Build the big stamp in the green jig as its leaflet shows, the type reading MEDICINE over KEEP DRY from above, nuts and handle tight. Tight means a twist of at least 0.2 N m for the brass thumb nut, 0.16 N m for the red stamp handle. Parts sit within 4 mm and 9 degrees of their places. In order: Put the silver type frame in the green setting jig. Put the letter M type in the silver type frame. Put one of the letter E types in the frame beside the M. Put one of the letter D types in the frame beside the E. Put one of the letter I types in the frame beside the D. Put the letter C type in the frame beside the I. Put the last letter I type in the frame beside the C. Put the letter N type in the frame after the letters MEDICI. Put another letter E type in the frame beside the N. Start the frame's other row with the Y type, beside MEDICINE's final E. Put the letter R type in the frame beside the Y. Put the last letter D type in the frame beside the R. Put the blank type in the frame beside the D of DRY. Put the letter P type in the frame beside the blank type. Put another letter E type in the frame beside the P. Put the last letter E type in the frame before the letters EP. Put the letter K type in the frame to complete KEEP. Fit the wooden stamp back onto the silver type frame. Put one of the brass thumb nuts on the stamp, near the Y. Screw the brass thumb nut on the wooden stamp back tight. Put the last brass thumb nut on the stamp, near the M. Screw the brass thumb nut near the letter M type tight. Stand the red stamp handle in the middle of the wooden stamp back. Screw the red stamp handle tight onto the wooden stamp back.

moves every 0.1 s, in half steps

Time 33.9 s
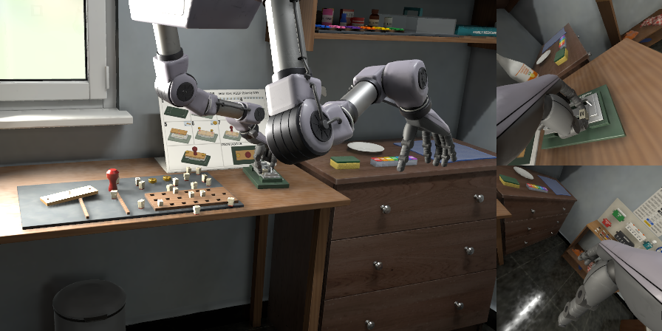C517 R601585557500600500579500562096t515488623i526605624m505606625r484606622l460602603e525555486 L523641709500600500414500448005t515468624i522440625m505455562r488457556l472460551e455563638

L501502497
L502502496
hold
hold
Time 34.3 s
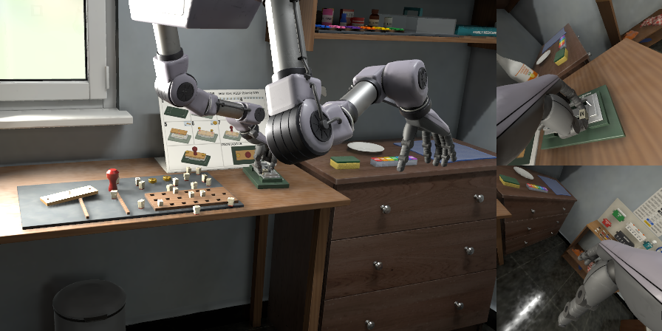C517 R601585557500600500579500562096t515488623i526605624m505606625r484606622l460602603e525555486 L523641708500600500414500448005t515468624i522440625m505455562r488457556l472460551e455563638

Lt502492498i499508497
Lt501497499i500503499
L501500497t500501500i500499500
hold
